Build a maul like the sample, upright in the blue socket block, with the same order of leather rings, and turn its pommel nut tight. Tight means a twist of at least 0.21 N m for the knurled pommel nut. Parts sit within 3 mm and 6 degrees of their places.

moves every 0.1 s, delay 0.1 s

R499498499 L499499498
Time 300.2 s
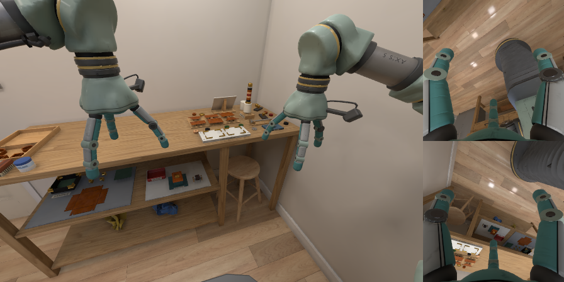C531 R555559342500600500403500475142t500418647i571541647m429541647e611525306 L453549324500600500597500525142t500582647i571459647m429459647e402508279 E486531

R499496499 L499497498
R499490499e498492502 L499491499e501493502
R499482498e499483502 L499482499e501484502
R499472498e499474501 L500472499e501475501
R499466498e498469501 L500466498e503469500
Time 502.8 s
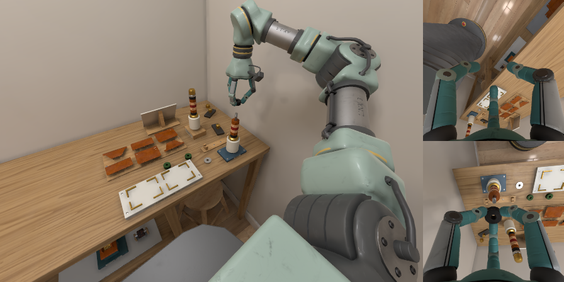C542 R524572387500600500400500502026t500479645i518510646m482510646e578532346 L406565235500600500401500484055t500536646i531482646m469483646e368534183 E461542

R500499498
hold
hold
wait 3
R502508495501500499500
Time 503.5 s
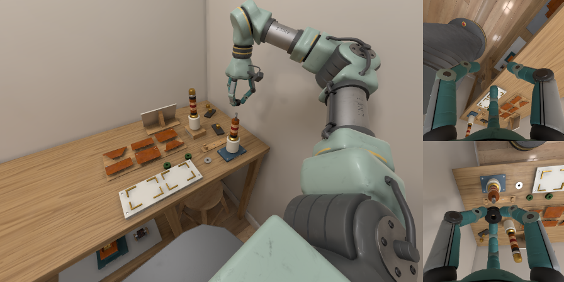C542 R524572387500600500400500502026t500479645i518510646m482510646e578532346 L406565235500600500401500484055t500536646i531482646m469483646e368534183 E461542

R503518491502500498500
R504522491
R503519494
R501512497
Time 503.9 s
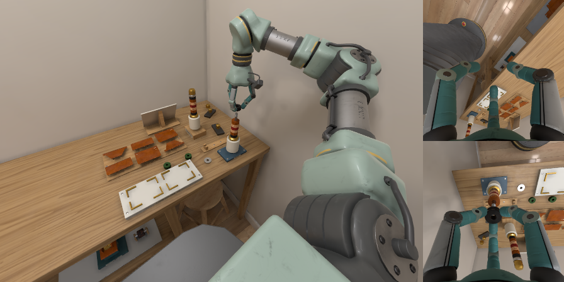C542 R524578385502600501400502502026t500479645i518510646m482510646e581535346 L406565235500600500401500484055t500536646i531482646m469483646e368534183 E461542

R500508498
R500506499
R500505499
hold
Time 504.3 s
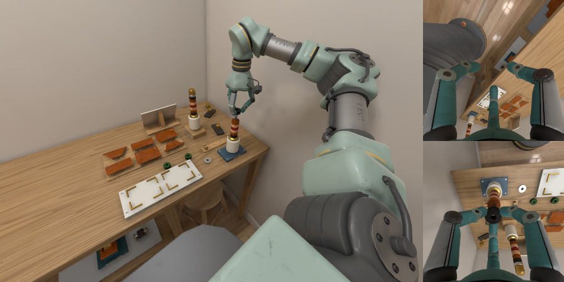C542 R524581385502600501400502502026t500479645i518510646m482510646e581537346 L406565235500600500401500484055t500536646i531482646m469483646e368534183 E461542

hold
hold
hold
R500508498
R500517498499500500500
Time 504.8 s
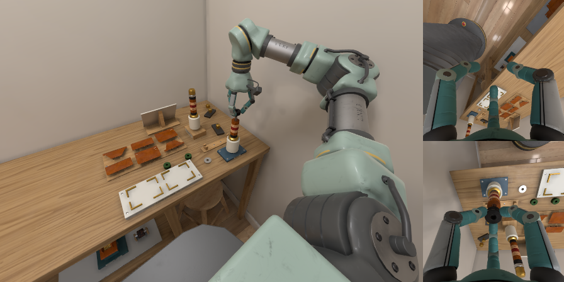C542 R524582385502600501400502502026t500479645i518510646m482510646e581537346 L406565235500600500401500484055t500536646i531482646m469483646e368534183 E461542

R500521498
R501518498
R501510499
hold
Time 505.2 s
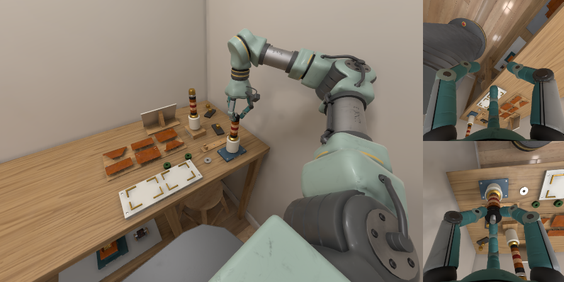C542 R524589385502600500400502502026t500479645i518510646m482510646e582540347 L406565235500600500401500484055t500536646i531482646m469483646e368534183 E461542

hold
hold
Rt500510496i489492495m512494494
Rt500503499i496497499m504498499
Rt500499500i501500500m499500500
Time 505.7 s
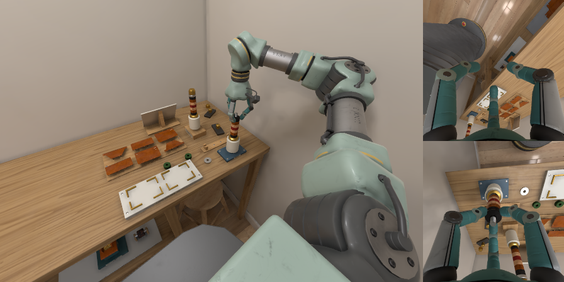C542 R524589385502600500400502502026t500478646i519510646m482510646e582540347 L406565235500600500401500484055t500536646i531482646m469483646e368534183 E461542

Rt500498500i501501500m498501500
Rt500497500i502502500m497501500
Rt500496500i503502500m497502500
Rt500493500i506504500m494504500
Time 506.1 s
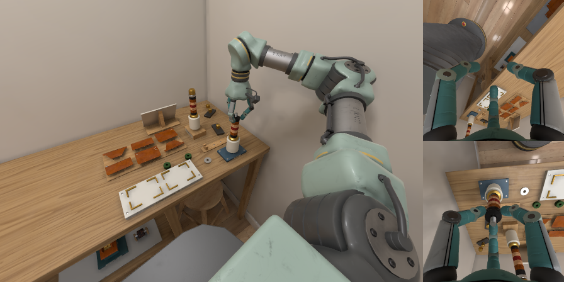C542 R525589385502600500400502502033t500475646i521512646m479511646e582540347 L406565235500600500401500484055t500536646i531482646m469483646e368534183 E461542

Rt500495500m494504500
hold
Ri502501500
hold
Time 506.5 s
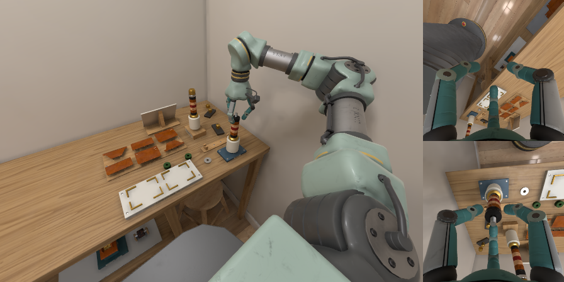C542 R525589385502600500400502502045t500469646i526515646m473515646e582540347 L406565235500600500401500484055t500536646i531482646m469483646e368534183 E461542

Rt500499500
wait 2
R500496498
R500485498
R500472499
R500468499
R500471498
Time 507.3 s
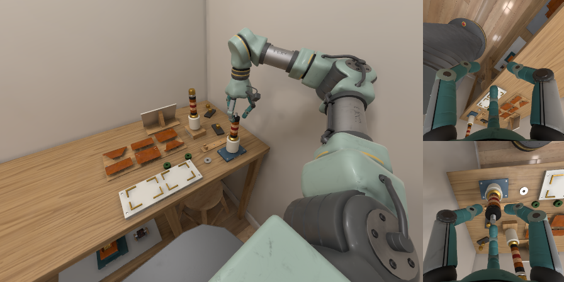C542 R524584385502600500400502502045t500469646i526515646m473515646e581538346 L406565235500600500401500484055t500536646i531482646m469483646e368534183 E461542

R500482498
hold
hold
hold
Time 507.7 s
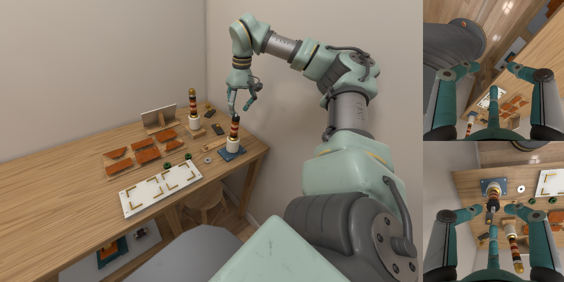C542 R524579385502600500400502502045t500469646i526515646m473515646e581536346 L406565235500600500401500484055t500536646i531482646m469483646e368534183 E461542

Rt500500501
Rt500493503i507504502m494504502
Rt500479505i521512505m479512505
Rt500462503i535520503m465520503
Rt500460498i536521498m464521498
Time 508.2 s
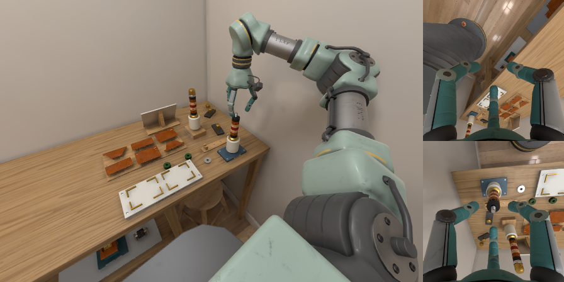C542 R524579385502600500400502502087t500449651i544526651m455526651e581536346 L406565235500600500401500484055t500536646i531482646m469483646e368534183 E461542

Rt500472496i527515495m474515495
Rt500484496i514508496
Rt500491498
hold
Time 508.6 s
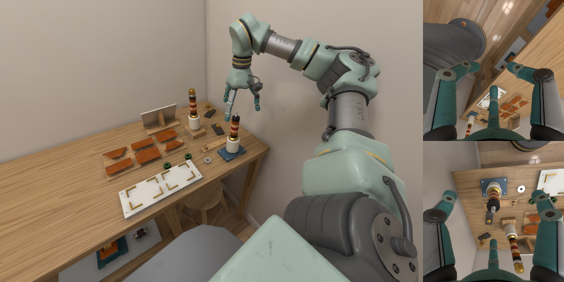C542 R524579385502600500400502502142t500419647i570541647m430540647e581536346 L406565235500600500401500484055t500536646i531482646m469483646e368534183 E461542

hold
R497494497t500507500i497498500m504498500
R492489495t500514500i490494500m511494500
R485485492500499500500e487487503
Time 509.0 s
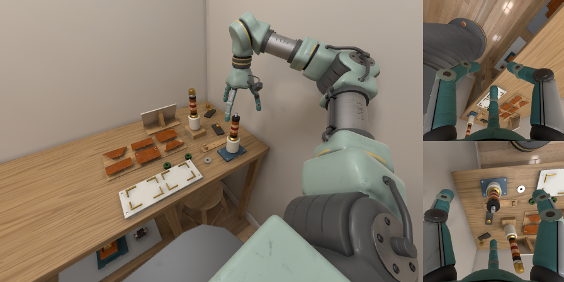C542 R524578384502600500400502502137t500423647i567538647m434538647e580535346 L406565235500600500401500484055t500536646i531482646m469483646e368534183 E461542

R479485489500498500500t500510500i491495500m510494500
R475490487t500507500i491495500m510494500
R473497485500498501500t500506500i491495500m510494500
R473505485500498501500t500505500i491495500m510494500
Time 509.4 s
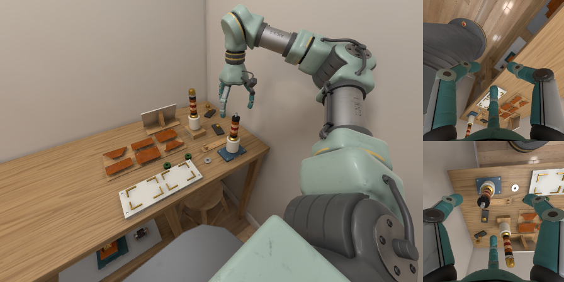C542 R516575381502600500400502500110t500435647i555532647m447530647e576532348 L406565235500600500401500484055t500536646i531482646m469483646e368534183 E461542

R475511486500497501500t500506500i491495500m510494500
R477516488t500507500i491495500m510494500
R479520489500498500500t500508500i491495500m510494499
R482524490500498501500t500508500i490494499m510494494
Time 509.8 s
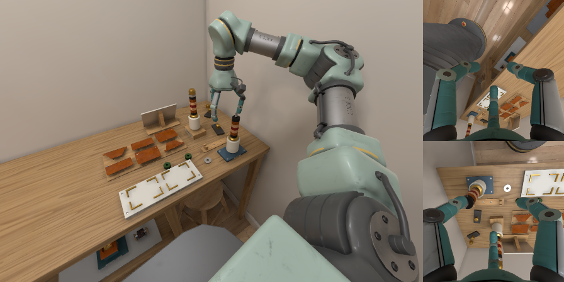C542 R508579377501600500400501497088t500443647i545526647m459524647e571534350 L406565235500600500401500484055t500536646i531482646m469483646e368534183 E461542

R484526491500498501500t500509499i490494495m510494490
R487527492500497501500t500508499i490494491m511494487
R488528492t500509498i489494487m504498494
R489528493500497500500t500512493i496498494m504498495
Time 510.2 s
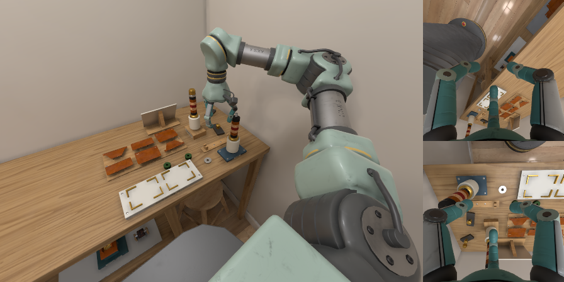C542 R503588375501600500400501494061t500453646i531518639m471516635e569538352 L406565234500600500401500484055t500536646i531482646m469483646e368534183 E461542

R490529494t500512491i496498494
R491529495500498500500t500512488i498499497
R493530495500498501500t500508497i495497497m503498498
R494530495500498501500t500498501i499499499m501500500
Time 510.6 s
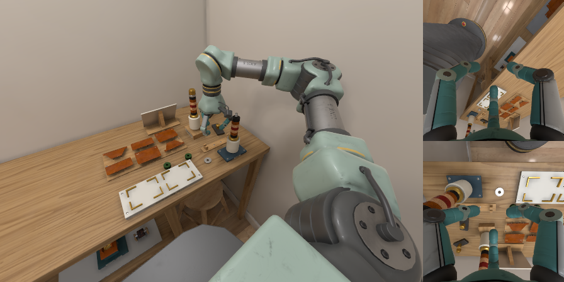C542 R500598373501600500400501492047t500468635i527516633m473515632e567543353 L406565234500600500401500484055t500536646i531482646m469483646e368534183 E461542

R494530496500498501500t500499499
R495530496500498500500t500501497i499499499m501499500
R495531496500498500500t500504498i494497498m505497498
R495531496500498500500t500502498i501500500m499500500
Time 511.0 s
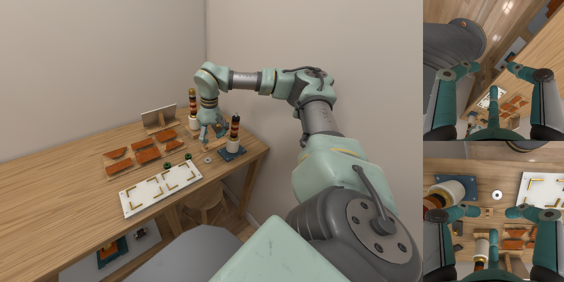C542 R498609372501600500401501490043t500468634i525514632m475514632e566548354 L406565234500600500401500484055t500536646i531482646m469483646e368534183 E461542

R496531497500497501500i502501501
R496531497
R497531497500498501500e494514502
R497531497500498500500e493512502
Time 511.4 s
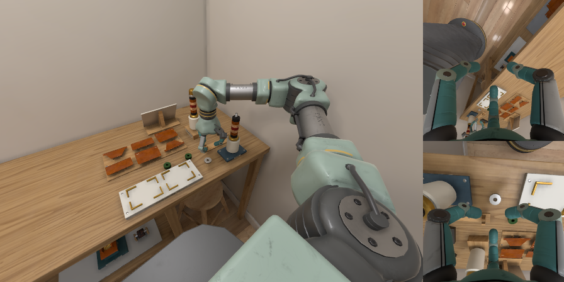C542 R497619371500600500401500487045t500469633i527515633m473515632e565553355 L406565234500600500401500484055t500536646i531482646m469483646e368534183 E461542

R498530498500498500500
R498527498500498500500
R499524498
R500518499
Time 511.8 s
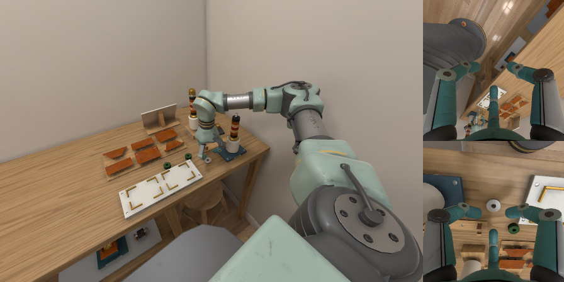C542 R496629371500600499401500485046t500469633i527515633m473515632e563557355 L406565234500600500401500484055t500536646i531482646m469483646e368534183 E461542

R501513499
hold
hold
hold
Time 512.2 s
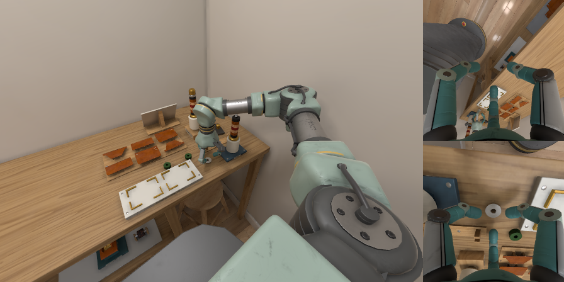C542 R496633371500600500401500485046t500469633i527515633m473515632e563559355 L406565234500600500401500484055t500536646i531482646m469483646e368534183 E461542

R500499499
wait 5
R501503499
R501508499501500500500
R501514499
R501517499
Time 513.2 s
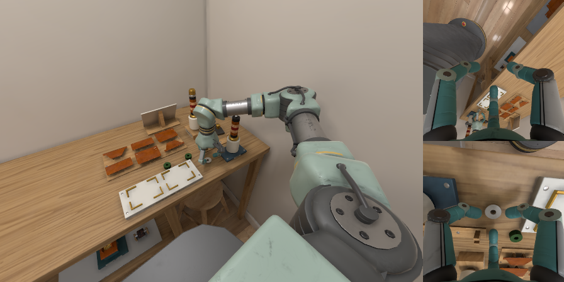C542 R496635371500600500401500485046t500469633i527515633m473515632e563560355 L406565234500600500401500484055t500536646i531482646m469483646e368534183 E461542

R501516499
R500512500
R500507499
hold
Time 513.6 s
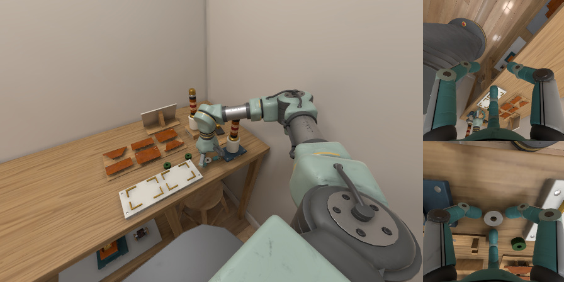C542 R496640371500600500401500485046t500469633i527515633m473515632e562563355 L406565234500600500401500484055t500536646i531482646m469483646e368534183 E461542

hold
R501499499
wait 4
R501499500i500501500
hold
hold
hold
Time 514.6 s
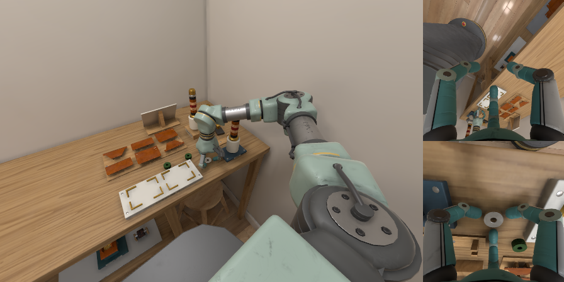C542 R496640371500600500401500485046t500469633i527516633m473515632e562563355 L406565234500600500401500484055t500536646i531482646m469483646e368534183 E461542

R501500499t500503500i497498500m503498500
Ri496497500m504498500
R501501498t500503500m504498500
Rt500506500i496497500m504498500
R500501499i496498500m504498500
R500501499i496498500m504498500
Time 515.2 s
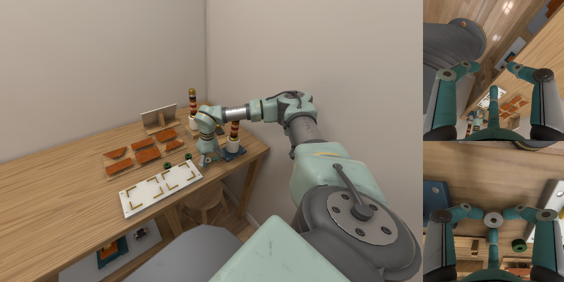C542 R496640371500600500401500485035t500474632i522513632m478513632e562563355 L406565235500600500401500484055t500536646i531482646m469483646e368534183 E461542

Rt500503500i496498500m504498500
Rt500498500i500500501m500500501
Rt500500499i497498499m503498499
Rt500503497i494497496m506496496
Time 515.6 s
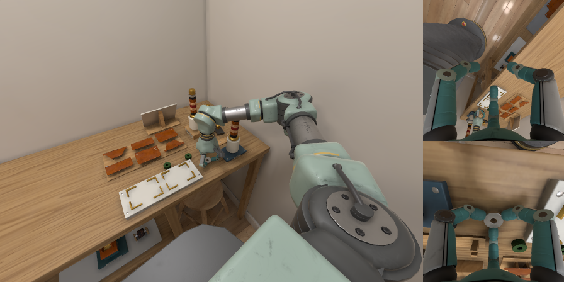C542 R496640371500600501401500485031t500476632i520512632m480511632e562563355 L406565235500600500401500484055t500536646i531482646m469483646e368534183 E461542

R501501499t500506497i492496495m508495495
Rm508496496
Rt500506498i492496496m508496496
hold
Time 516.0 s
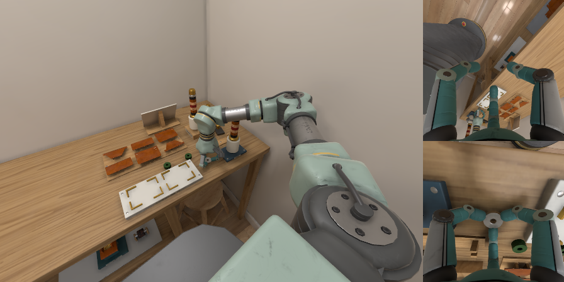C542 R496641371500600500401500485028t500477631i519511631m481510631e562563355 L406565235500600500401500484055t500536646i531482646m469483646e368534183 E461542

hold
R501487499
R501472499499499501500
R502451500500493501500
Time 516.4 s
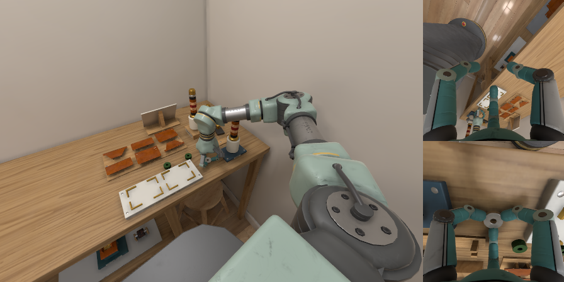C542 R496639371500600500401500485028t500477631i519511631m481511631e563562355 L406565235500600500401500484055t500536646i531482646m469483646e368534183 E461542

R504438501500486501500
R506430502500481500500
R508428503500478500500
R509428504500478500500e505461496
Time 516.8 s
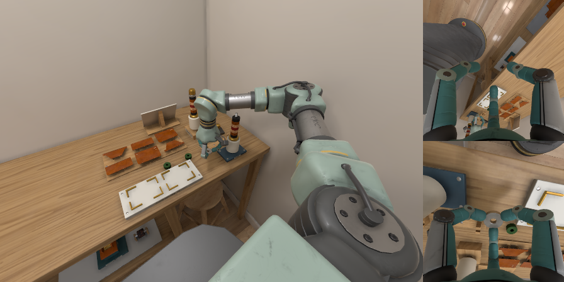C542 R497620372499600500404499471028t500477632i519511631m481511631e566552354 L406565234500600500401500484055t500536646i531482646m469483646e368534183 E461542

R511429505500477500500
R514430506500478499500
R517430507500477499500
R521432509500478500500
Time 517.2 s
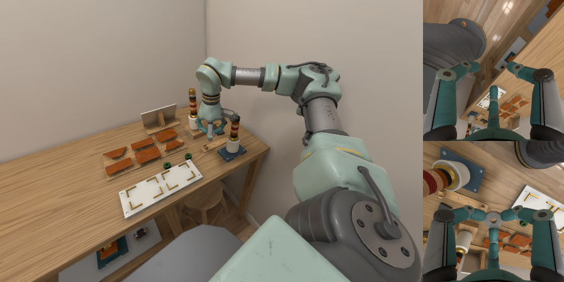C542 R501598374499600500415499448028t500477632i519511631m481511631e569540352 L406565234500600500401500484055t500536646i531482646m469483646e368534183 E461542

R526435512500477500500
R534442517500477500500
R541453520500477500500
R545474522500479500500
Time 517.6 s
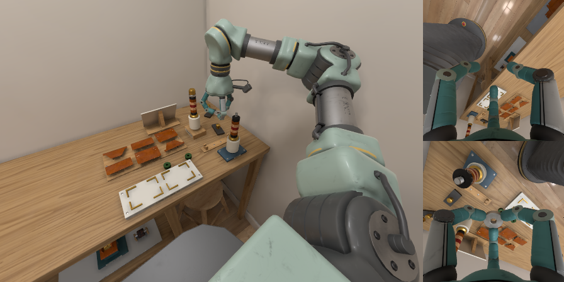C542 R509577378499600500431499428028t500477632i519511631m481511631e574530348 L406565234500600500401500484055t500536646i531482646m469483646e368534183 E461542

R543494520500482500500
R532508515500487499500
R520513509501491499500
R509510504
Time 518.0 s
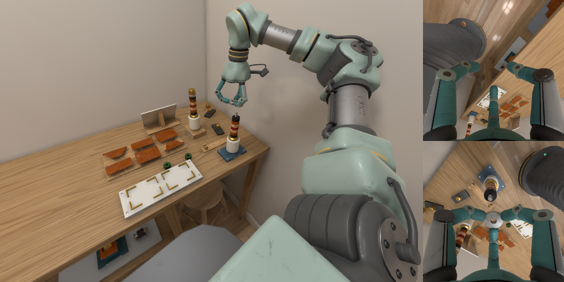C542 R522575385499600499446499416028t500477632i519511631m481511631e579531346 L406564235500600500401500484055t500536646i531482646m469483646e368534183 E461542

hold
hold
hold
hold
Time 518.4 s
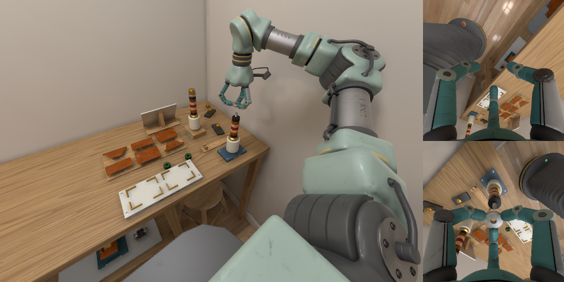C542 R523577386499600500448500414028t500477632i519511631m481511631e580532345 L406565235500600500401500484055t500536646i531482646m469483646e368534183 E461542

hold
hold
hold
R499498498i492495496m507495496
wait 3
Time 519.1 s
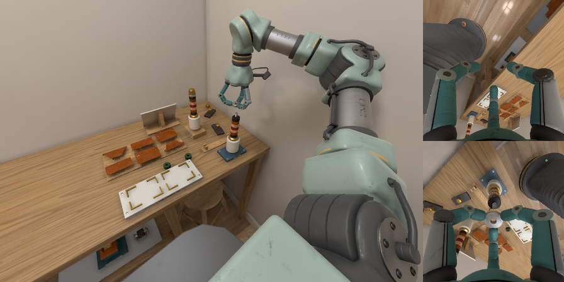C542 R523577385500600500448500414028t500477632i519510631m481510631e580532346 L406565235500600500401500484055t500536646i531482646m469483646e368534183 E461542

hold
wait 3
R503507498501500498500
R505515496502500496500
R505520496
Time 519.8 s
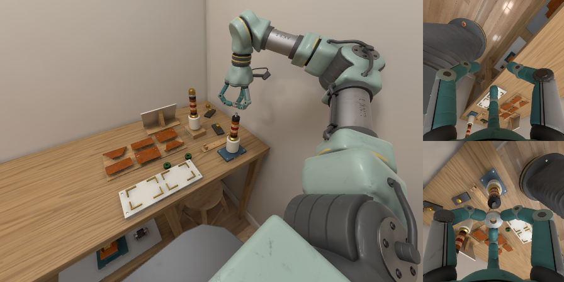C542 R524579385501600501448501414028t500477632i519510631m481510631e581533346 L406565235500600500401500484055t500536646i531482646m469483646e368534183 E461542

R503517497
R502512498
R501508499
R500506498
